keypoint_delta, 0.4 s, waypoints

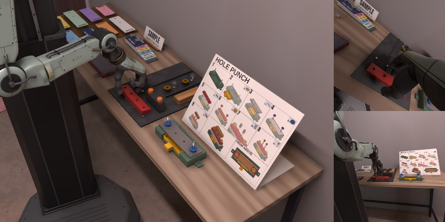R -151 865 1143, -14 98 -10, 83 18 54, 51, tips 20 22 149, 31 91 150, 8 91 150, -14 48 80. Base. Camera 921, 0 65 76, 100 0 0

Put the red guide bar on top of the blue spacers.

R508525510505501505498498500t500500500i500500500m500500500r500500500 B500500500
